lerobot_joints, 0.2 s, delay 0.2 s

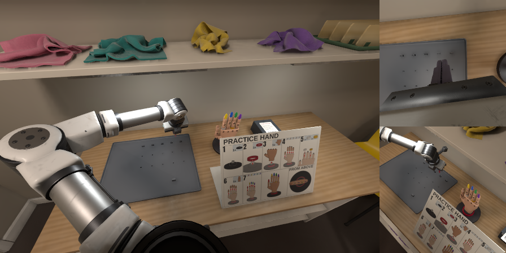R joints -54 105 96 117 104 70 -77, 770 -19 134, 42 6 -91, 16 -99 1, 1. Torso joints 632. Base. Camera 252 -13 630, 73 -12 -67, -16 -99 0
{"j1.pos": -53.9, "j2.pos": 105.2, "j3.pos": 95.7, "j4.pos": 116.7, "j5.pos": 103.6, "j6.pos": 70.4, "j7.pos": -77.3, "grip.pos": 1, "t1.pos": 631.6, "forward.pos": 0.0, "left.pos": 0.0, "turn_left.pos": 0.0}

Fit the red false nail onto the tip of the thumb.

{"j1.pos": -55.3, "j2.pos": 103.2, "j3.pos": 90.7, "j4.pos": 119.5, "j5.pos": 96.6, "j6.pos": 61.7, "j7.pos": -44.0, "grip.pos": 0, "t1.pos": 631.6, "forward.pos": -0.1, "left.pos": 0.0, "turn_left.pos": 0.0}
